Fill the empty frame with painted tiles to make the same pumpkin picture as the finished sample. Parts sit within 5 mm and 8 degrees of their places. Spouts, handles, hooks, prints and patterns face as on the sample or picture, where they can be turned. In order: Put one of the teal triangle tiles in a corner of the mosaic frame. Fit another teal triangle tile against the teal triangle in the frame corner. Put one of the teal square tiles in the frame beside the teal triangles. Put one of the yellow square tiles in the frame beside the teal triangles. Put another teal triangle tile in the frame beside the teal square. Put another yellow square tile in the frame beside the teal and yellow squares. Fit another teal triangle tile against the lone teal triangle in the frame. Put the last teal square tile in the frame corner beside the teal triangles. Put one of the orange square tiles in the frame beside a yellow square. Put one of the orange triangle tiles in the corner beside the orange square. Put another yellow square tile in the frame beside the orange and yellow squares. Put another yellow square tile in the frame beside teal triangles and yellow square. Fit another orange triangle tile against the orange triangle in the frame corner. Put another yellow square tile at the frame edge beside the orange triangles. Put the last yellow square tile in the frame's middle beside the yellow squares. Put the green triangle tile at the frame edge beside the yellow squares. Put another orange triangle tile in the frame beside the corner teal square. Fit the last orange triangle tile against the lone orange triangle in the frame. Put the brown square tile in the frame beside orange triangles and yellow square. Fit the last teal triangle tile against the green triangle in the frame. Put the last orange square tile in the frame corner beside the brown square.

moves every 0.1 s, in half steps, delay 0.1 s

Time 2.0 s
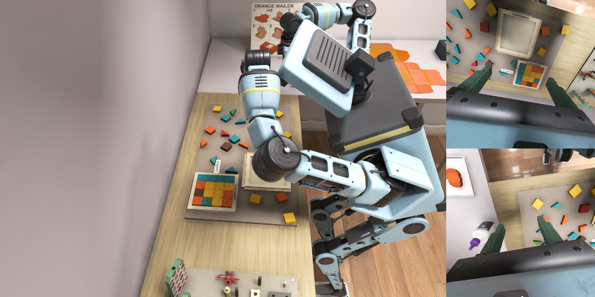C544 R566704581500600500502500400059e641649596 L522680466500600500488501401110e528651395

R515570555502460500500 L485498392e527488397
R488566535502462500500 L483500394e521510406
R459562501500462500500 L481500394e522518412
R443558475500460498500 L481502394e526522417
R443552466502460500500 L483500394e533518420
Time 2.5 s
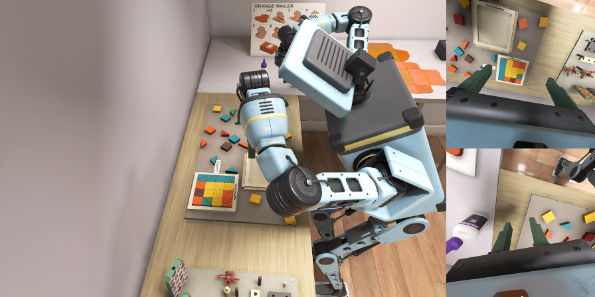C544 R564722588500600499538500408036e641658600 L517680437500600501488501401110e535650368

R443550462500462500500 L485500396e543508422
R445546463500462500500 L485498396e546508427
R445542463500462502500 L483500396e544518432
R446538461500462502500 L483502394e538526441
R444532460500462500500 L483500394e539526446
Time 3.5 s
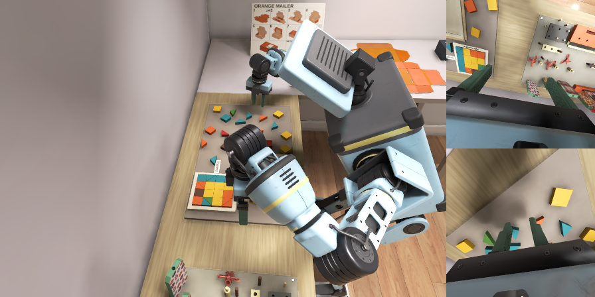C544 R533740568500600500590500457036e601706602 L508680380500600501488501401110e557660334

R456510474500464502500e454500486 L487500419e532498479
R468512485500472502500e471504489 L493500446e520498489
R483510493500484500500 L496498473
R494506499
hold
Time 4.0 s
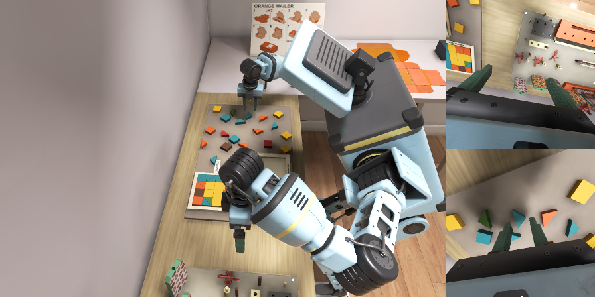C544 R525743563500600500598500480036e590707599 L505680364500600500488500401110e565660329

hold
R500502500 L500500500
R498512498
R499524496
R501532496
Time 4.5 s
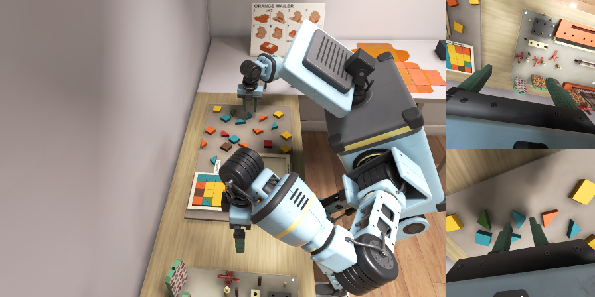C544 R524745563500600500598500480036e590707598 L505680364500600500488500401110e565660329

R500534500
R500524500
R500512500
hold
hold
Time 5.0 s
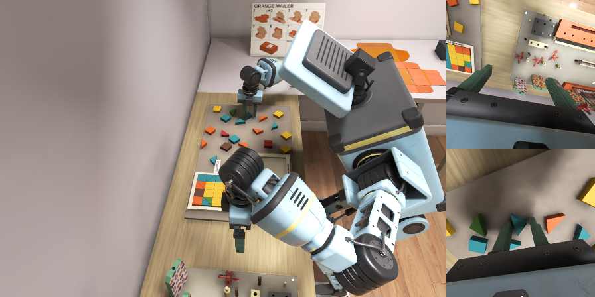C544 R524751563500600500598500480036e591710598 L505680364500600500488500401110e565660329

R500500500500498500480
hold
hold
hold
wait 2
R504476487500494500500
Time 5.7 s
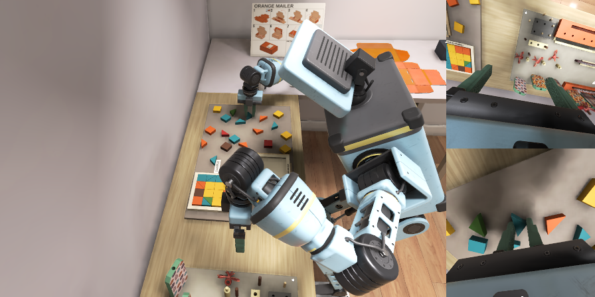C544 R524751563500600500598500481024e591710598 L505680364500600500488500401110e565660329

R511456469500486502500
R522456443500478502500e482484497
R531468420500474500500e473482493
R535478408500472498500e463478490
R536484407500472498500e460480487
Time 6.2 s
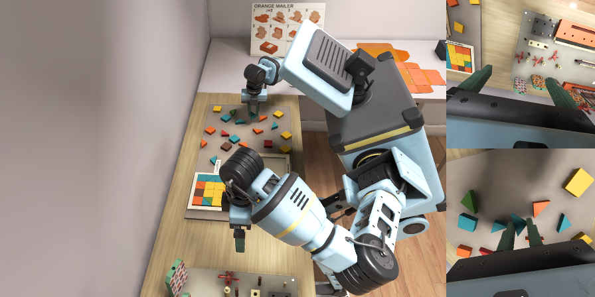C544 R529743551499600500600501495024e588707598 L505680364500600500488500401110e565660329

R535488408498472500500e457488481
R535492408498472500500e451490476
R535494408498472500500e444488469
R533496408500472500500e439480466
R535498408500472500500e436484457
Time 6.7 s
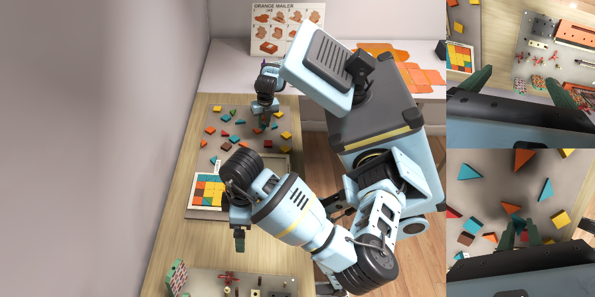C544 R538740527500600500598500521024e575703592 L505680364500600500488500401110e565660329

R535498408498472500500e435482451
R535498408498472498500e433488440
R535500410500472498500e432496432
R535506410500472500500e435486427
R532512416498472500500e445488428
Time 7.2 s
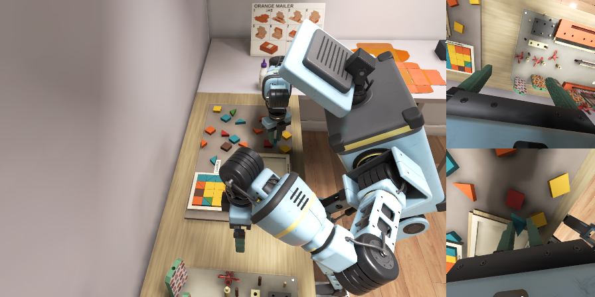C544 R547739502500600501589500546024e557699577 L505680364500600500488500401110e565660329

R524514439498478500500 L500500500
R514514464498484500500
R507510485500490500500
R503504494500496500500
R500500500
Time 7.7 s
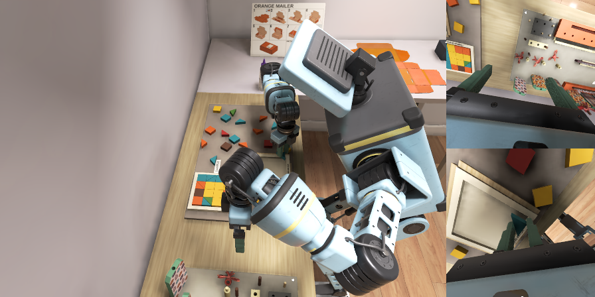C544 R553743488500600500579500561024e547699564 L505680364500600500488500401110e565660329

hold
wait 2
R502508498
R504516499
R504518501
R502516500
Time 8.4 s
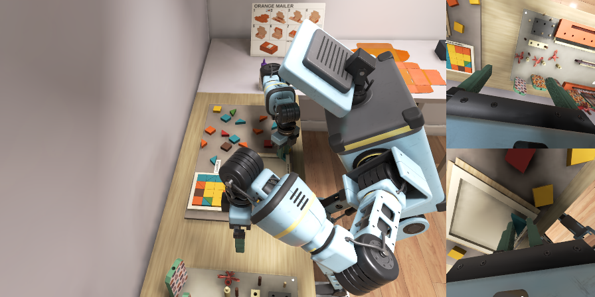C544 R553744488500600500579500562024e548700564 L505680364500600500488500401110e565660329

R502516500
R504516503
R504514503
R504512503
R502508502
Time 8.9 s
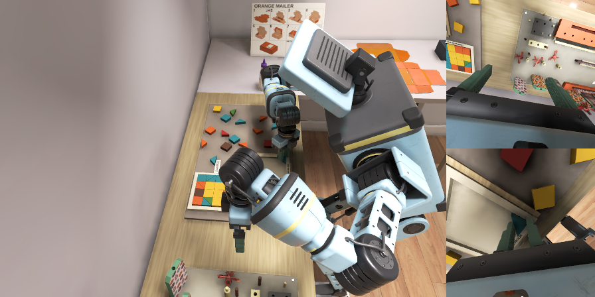C544 R554749488500600500579500562024e549703564 L505680364500600500488500401110e565660329

hold
hold
hold
R500500500500500500510
R500500500500500500508
hold
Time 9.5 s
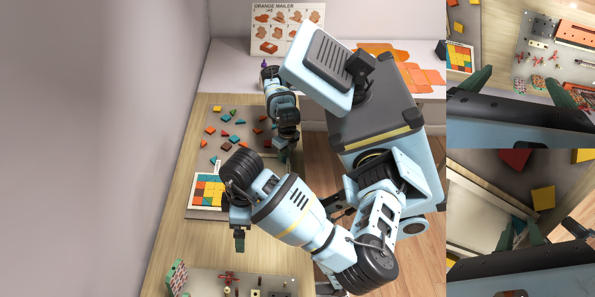C544 R554750489500600500579500562034e549703565 L505680364500600500488500401110e565660329

hold
R500494500
R500482500
R492472501500504500504
R478466500500512500500
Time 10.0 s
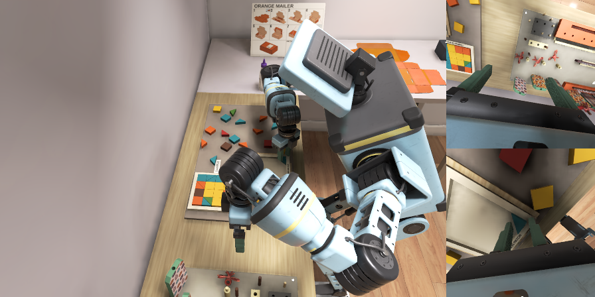C544 R554747489500600500579500561033e549702565 L505680364500600500488500401110e565660329

R451470502500520500500
R422478503500528500500
R402488504500532500500
R396496503500532500500
R396500503500530500500e490488486
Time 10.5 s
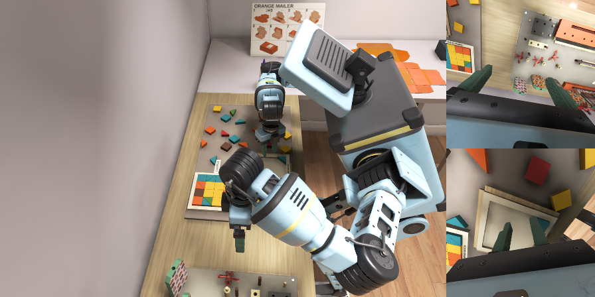C544 R536741490500600500591500542036e548698565 L505680364500600500488500401110e565660329

R396500505500530502500
R396500505500532502500
R396502503500532502500
R396502503502532500500
R396500503502532500500
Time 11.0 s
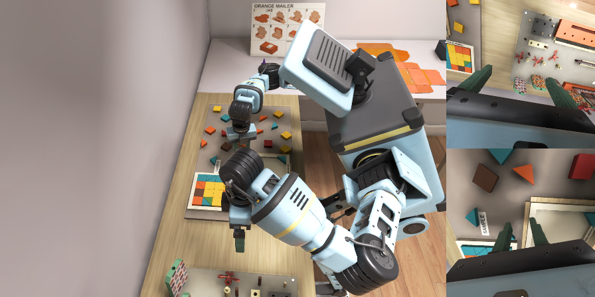C544 R508741491501600500599499514036e544696559 L505680364500600500488500401110e565660329

R398502504500532502500
R402506504500532502500e480488448
R416510503500528502500e484490451
R443512501502522502500e490498462
R469512501502514502500e495502479
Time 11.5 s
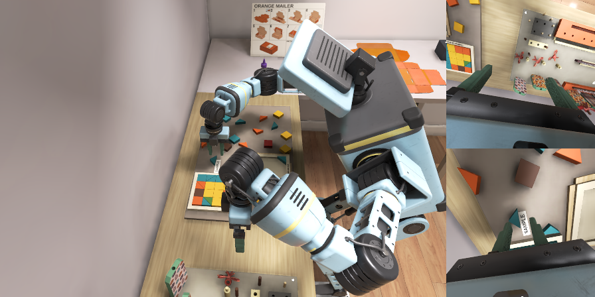C544 R484742492501600500599499486036e539694546 L505680364500600500488500401110e565660329

R488506500e497500491
R496502499500502502500
hold
hold
R498510500
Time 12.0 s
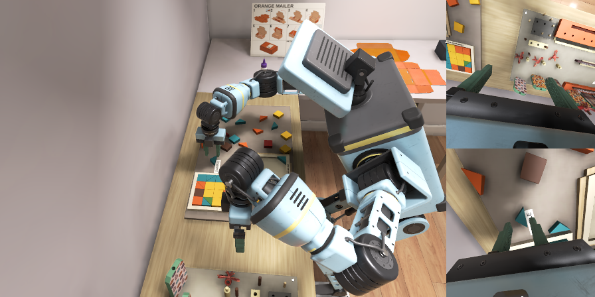C544 R481744492500600500598500481036e538694543 L505680364500600500488500401110e565660329

R498522498500502500500
R498530498
R500530500
R500522500
R500510500
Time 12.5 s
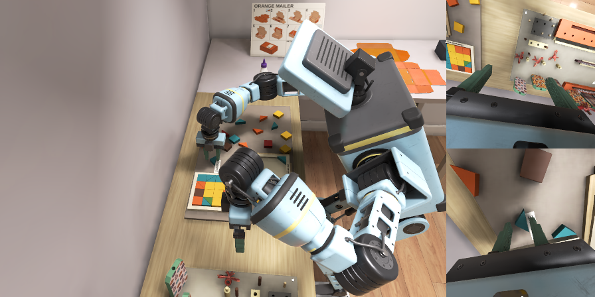C544 R481750492500600500598500480036e539697542 L505680364500600500488500401110e565660329

hold
R500500500500500500480
hold
hold
hold
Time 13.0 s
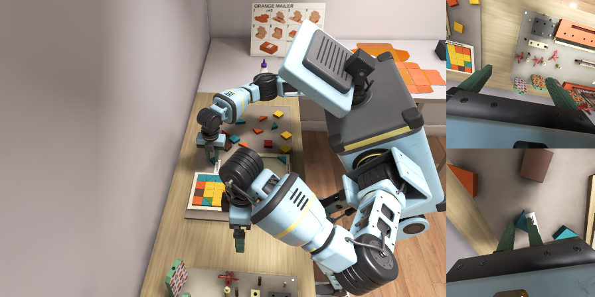C544 R481750492500600500598500480024e539698542 L505680364500600500488500401110e565660329

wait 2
R514478498500492500500
R533458497500482500500
R560456494500474500500
R583468491500470500500e513490547
R593478491500468500500e515492547
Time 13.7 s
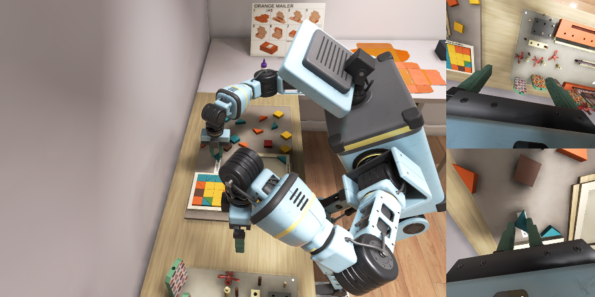C544 R488744491499600500600501492024e540696547 L505680364500600500488500401110e565660329

R597484490500468498500
R597488490500468498500
R597492490500468498500
R597496490498468498500
R597498490498468498500
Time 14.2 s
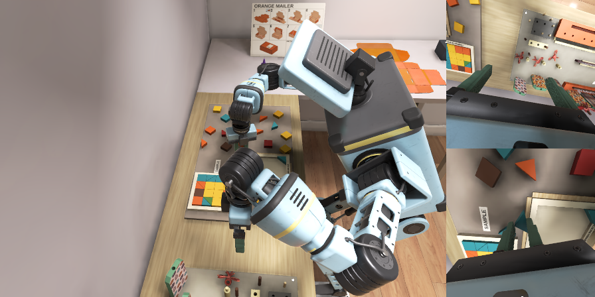C544 R513740488499600500598501521024e544695558 L505680364500600500488500401110e565660329

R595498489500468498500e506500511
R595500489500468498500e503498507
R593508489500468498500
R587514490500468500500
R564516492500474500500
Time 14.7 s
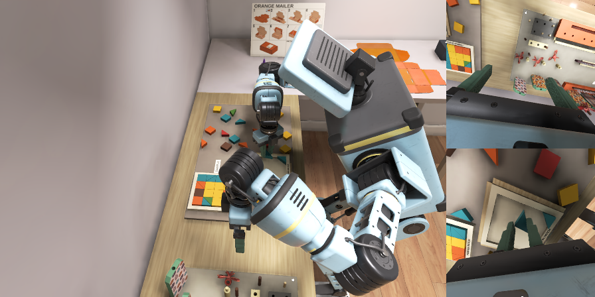C544 R538740485500600500587500549024e545697561 L505680364500600500488500401110e565660329

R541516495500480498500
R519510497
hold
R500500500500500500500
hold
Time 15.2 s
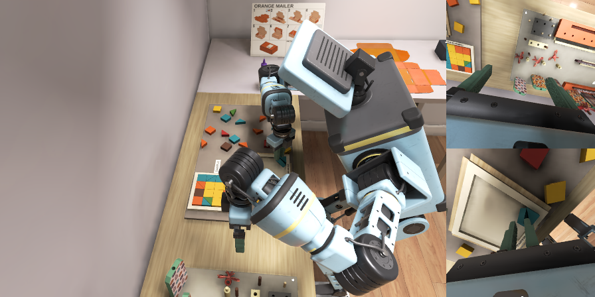C544 R548743484500600500579500562016e545699560 L505680364500600500488500401110e565660329

hold
R500500500500500500520
hold
hold
hold
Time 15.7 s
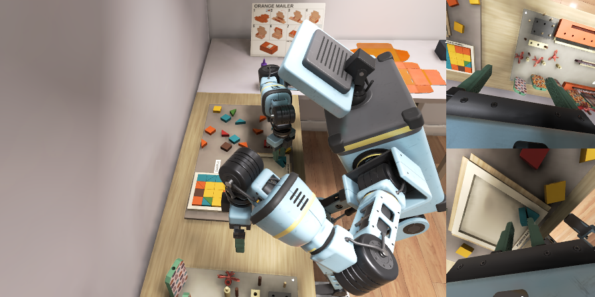C544 R548743484500600500579500562035e545699560 L505680364500600500488500401110e565660329

hold
R500508498500506500500
R503516496500512500500
R503520496500510500500
R502518498
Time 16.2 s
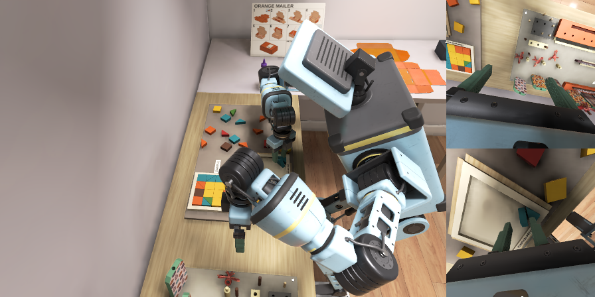C544 R548745484500600500582500558036e545700560 L505680364500600500488500401110e565660329

R498514498
R495506495
R493498495
R491494494
R491494492
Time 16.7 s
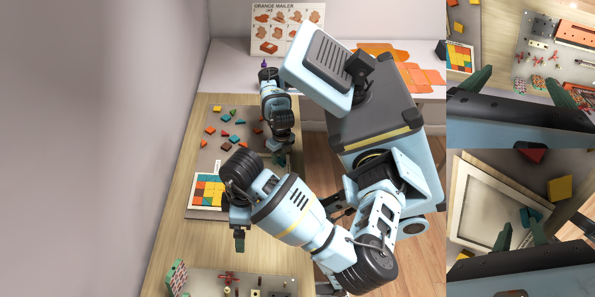C544 R547747483500600500582500557036e545702559 L505680364500600500488500401110e565660329

R491496492
R489496492
R487498492
R487500492
R489502492
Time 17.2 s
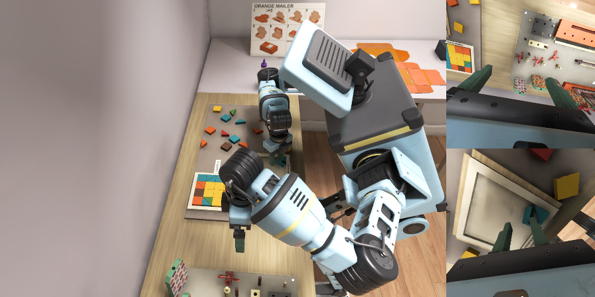C544 R544746481500600500582500557036e544701557 L505680364500600500488500401110e565660329

R491504492
R493504495
R498494500
R505482505
R513478508
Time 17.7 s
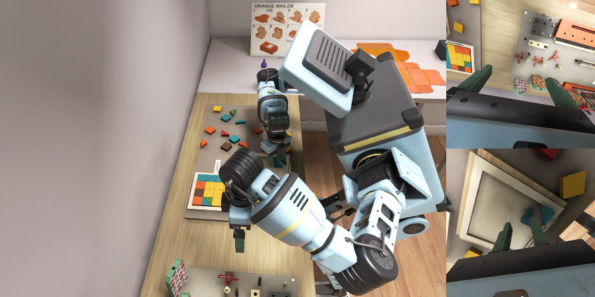C544 R543745480500600500582500557036e544701555 L505680364500600500488500401110e565660329

R518482513
R514490510
R505496505
hold
hold
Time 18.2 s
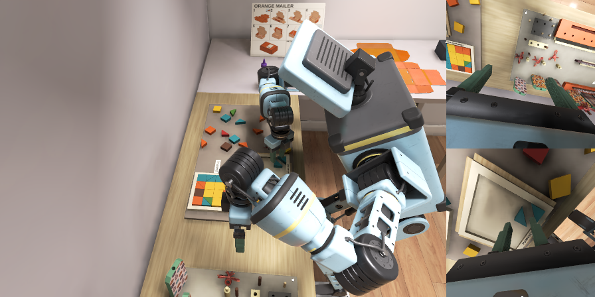C544 R546742482500600500582500557036e544699557 L505680364500600500488500401110e565660329

R498512498
R496524497
R496530497
R500530500
R500522500
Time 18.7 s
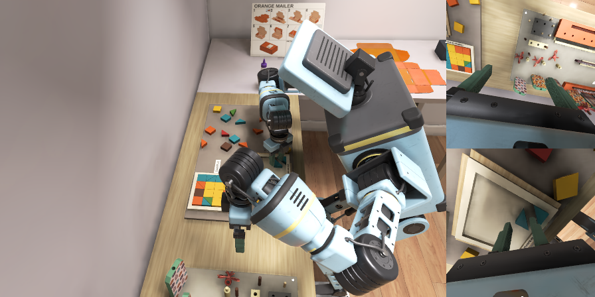C544 R545747481500600500582500557036e544701557 L505680364500600500488500401110e565660329

R500510500
hold
hold
R500500500500500500480
hold
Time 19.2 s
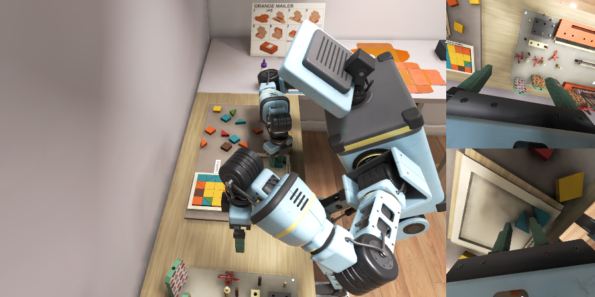C544 R545749481500600500582500557035e545703557 L505680364500600500488500401110e565660329

hold
hold
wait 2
R513478510500494500500
R521460520500488500500
R515470517500490500500
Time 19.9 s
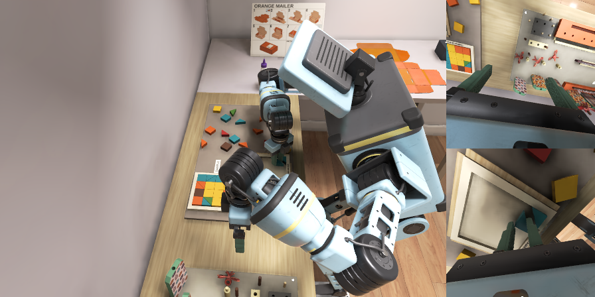C544 R547746483500600500580500559024e545702558 L505680364500600500488500401110e565660329

R507496507
R500510500
R500514500
R502516500
R504516503
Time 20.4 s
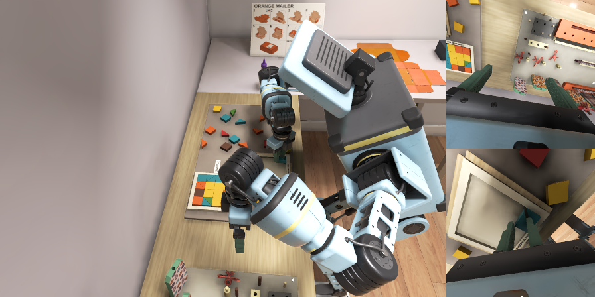C544 R548746484500600500579500562024e546701560 L505680364500600500488500401110e565660329

R504510503
R504504503
hold
hold
hold
R500500500500500500510
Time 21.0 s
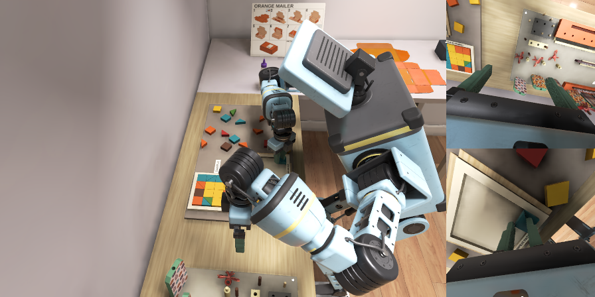C544 R549748485500600500579500562024e546703561 L505680364500600500488500401110e565660329

R500500500500500500508
hold
hold
R493492505500500500515
R482478513
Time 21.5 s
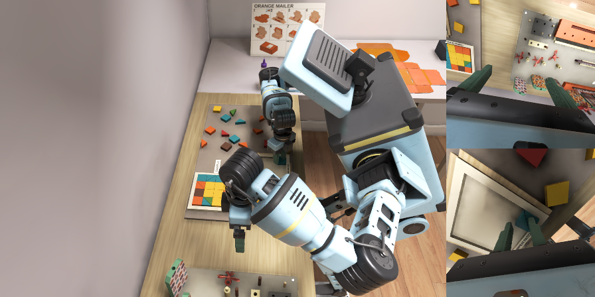C544 R549748485500600500579500562032e546703561 L505680364500600500488500401110e565660329

R463470530
R441474549500498500500
R427482561e526476551
R423490564e527478547
R423494562
